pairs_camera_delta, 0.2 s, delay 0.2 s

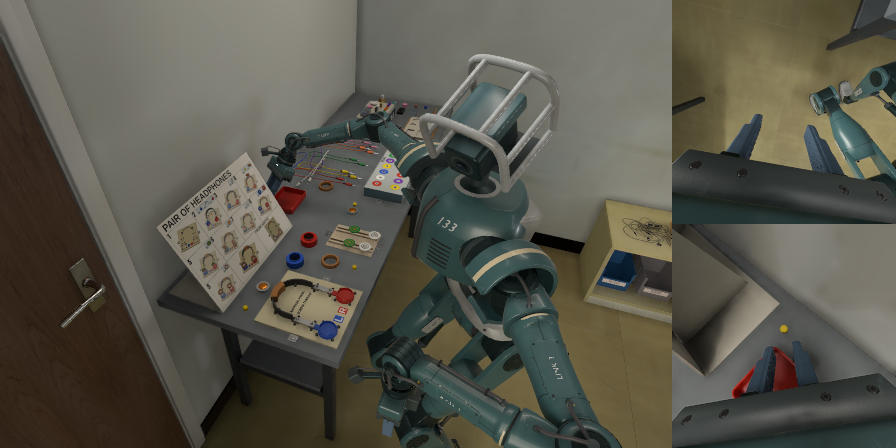R -243 -117 1568, -48 83 28, -54 -53 66, 24. L 119 406 907, -1 78 62, 39 -57 72, 57. Base. Camera 950, 0 -78 -62

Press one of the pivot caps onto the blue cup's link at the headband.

R: position x=-6 y=-1 z=+2 rotation rx=-0.4 ry=+0.0 rz=+0.4 | L: position x=+0 y=+0 z=+0 | base forward=+0 left=+0 turn_left=+0.0
